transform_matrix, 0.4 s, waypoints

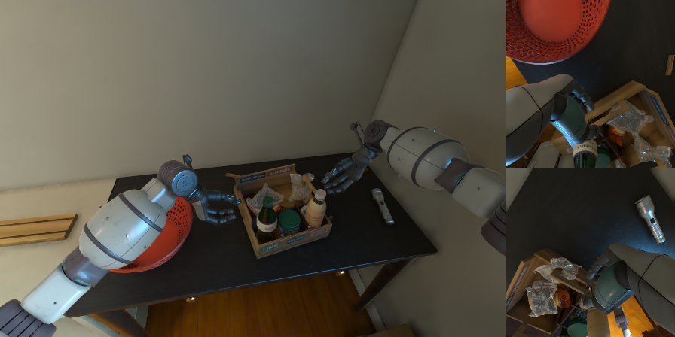R 792 -186 900, -40 79 -46, 19 -42 -89, 36, tips 21 30 153, 30 86 155, 6 86 155. L 628 152 898, 39 -80 -46, 21 -41 89, 37, tips 21 -29 153, 30 -86 155, 6 -86 154. Base. Head 8 42. Camera 140 12 1533, 74 10 -67, 14 -99 0
right matrix: 0.895 0.194 -0.401 0.792 0.445 -0.419 0.791 -0.186 -0.014 -0.887 -0.461 0.900; gripper: 0.036; thumb: 0.021 0.030 0.153; index: 0.030 0.086 0.155; middle: 0.006 0.086 0.155
left matrix: 0.896 0.210 0.391 0.628 0.443 -0.413 -0.796 0.152 -0.006 0.886 -0.463 0.898; gripper: 0.037; thumb: 0.021 -0.029 0.153; index: 0.030 -0.086 0.155; middle: 0.006 -0.086 0.154
base: 0.000 0.000 0.000
head: 0.140 0.732

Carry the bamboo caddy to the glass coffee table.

right matrix: 0.896 0.194 -0.399 0.787 0.444 -0.419 0.792 -0.177 -0.014 -0.887 -0.462 0.893; gripper: 0.035
left matrix: 0.896 0.210 0.392 0.633 0.445 -0.413 -0.794 0.142 -0.004 0.886 -0.464 0.893; thumb: 0.021 -0.030 0.153; middle: 0.006 -0.087 0.154
